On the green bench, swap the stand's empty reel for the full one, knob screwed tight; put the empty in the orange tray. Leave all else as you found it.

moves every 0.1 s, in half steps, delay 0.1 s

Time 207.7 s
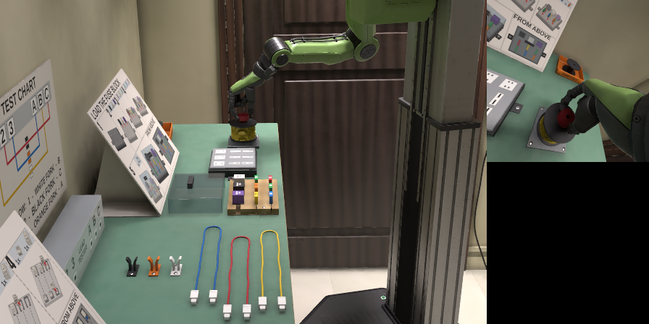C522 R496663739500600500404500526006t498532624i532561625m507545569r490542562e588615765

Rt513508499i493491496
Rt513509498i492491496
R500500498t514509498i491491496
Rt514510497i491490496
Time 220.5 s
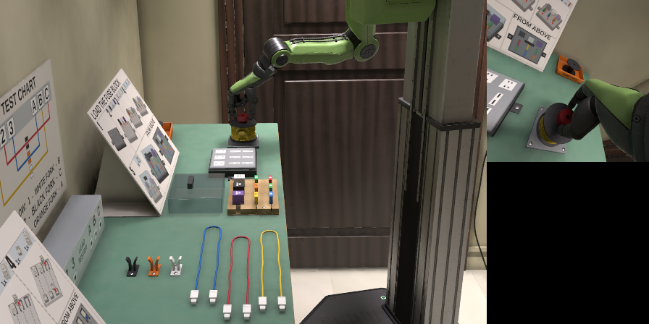C522 R496663739500600500404500526020t515522624i515571625m507545569r490542562e587615765

Rt500497500
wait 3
Rm500499502r500499501
Rm500499505r500499504
hold
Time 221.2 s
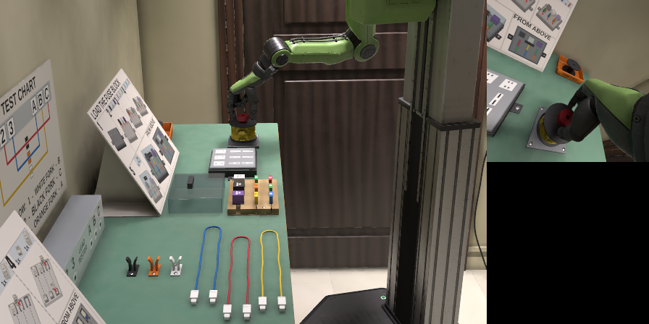C522 R496663739500600500404500526025t515519624i515574625m507544571r490541563e587615765

Rt500505500i500495500
hold
Rt500505500i500495500
Rt500501500i500499500
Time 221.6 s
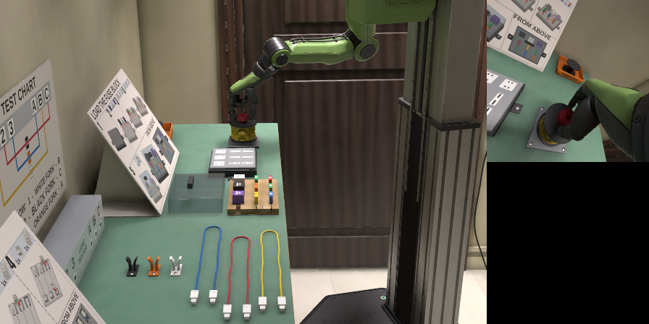C522 R496663739500600500404500526019t515523624i515570626m507544574r490541566e587615765

Rt501505499i501494499m500500499r500500499
Rt501510498i501489498m500500497r500500497
Rt501512497i501487497
Rm500500497r500500497
Rt501513497i502487497m500500497r500500497
Rm500500497
Rm500500497r500500497
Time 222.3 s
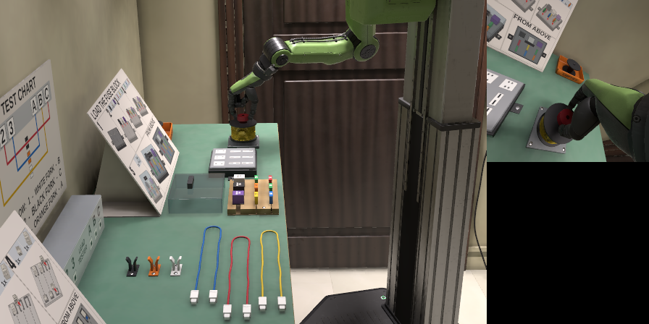C522 R496663739500600500404500526018t515524624i515569625m507544569r490541561e587615765

hold
Rm500500497r500501497
hold
Rm500500497r500501498
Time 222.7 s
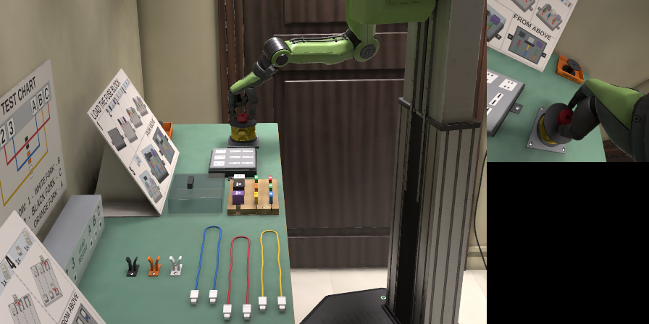C522 R496663739500600500404500526018t515524624i515569625m507544566r490541558e587615765

hold
Rm500501498r500501498
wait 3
Rt501508498i501492498m500500501r500500501
Rt500497500i500504500m500500502r500499502
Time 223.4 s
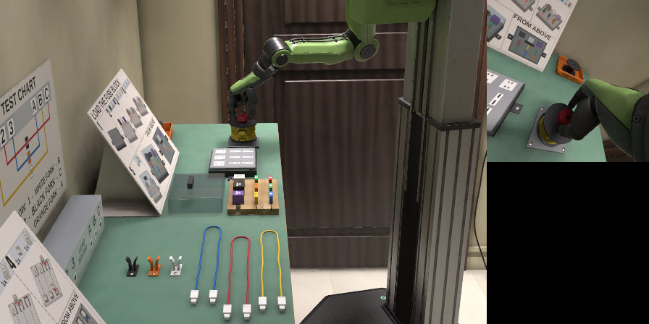C522 R496663739500600500404500526018t515524624i515569625m507545563r490543556e587615765

Rt498495500i501505500m500500503r500499503
Rt492497500i507503500m500500503
Rt485502500i514497500r500500502
Rt483508500i517492500m500500502
